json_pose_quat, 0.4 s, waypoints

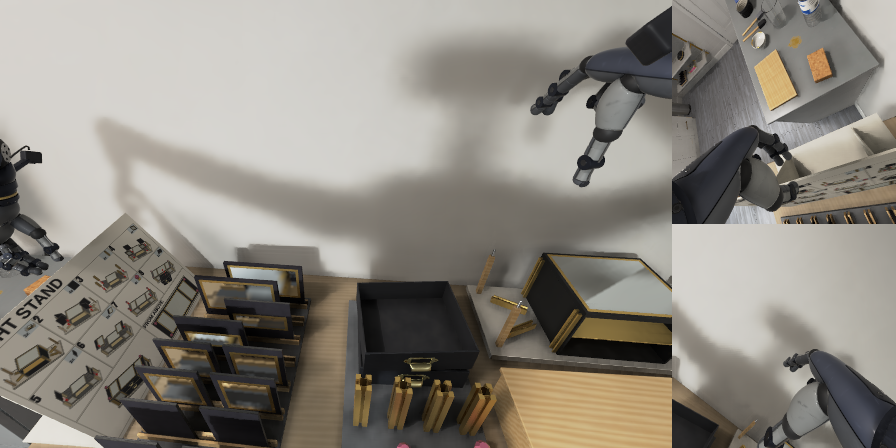R 518 -250 563, 42 4 -91, 90 8 42, 96, tips 15 -12 123, 23 106 124, 6 106 125, -10 40 66, -21 39 60. L 556 610 282, -4 -50 -87, 23 -85 48, 30, tips 15 -24 125, 24 -69 126, 6 -69 125, -10 -41 65, -22 -40 59. Base. Head 3 35. Camera 138 6 689, 82 5 -57, 6 -100 0
{"right": {"position": [0.518, -0.250, 0.563], "rotation": [0.146, 0.659, 0.720, 0.160], "gripper": 0.096, "thumb": [0.015, -0.012, 0.123], "index": [0.023, 0.106, 0.124], "middle": [0.006, 0.106, 0.125], "ring": [-0.010, 0.040, 0.066], "little": [-0.021, 0.039, 0.060]}, "left": {"position": [0.556, 0.610, 0.282], "rotation": [0.253, 0.960, 0.107, -0.049], "gripper": 0.030, "thumb": [0.015, -0.024, 0.125], "index": [0.024, -0.069, 0.126], "middle": [0.006, -0.069, 0.125], "ring": [-0.010, -0.041, 0.065], "little": [-0.022, -0.040, 0.059]}, "base": [0.000, 0.000, 0.000], "head": [0.059, 0.610]}

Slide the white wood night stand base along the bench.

{"right": {"position": [0.519, -0.251, 0.563]}, "left": {"position": [0.557, 0.615, 0.291], "rotation": [0.251, 0.961, 0.108, -0.049], "index": [0.024, -0.070, 0.125], "ring": [-0.010, -0.040, 0.066], "little": [-0.021, -0.039, 0.059]}}
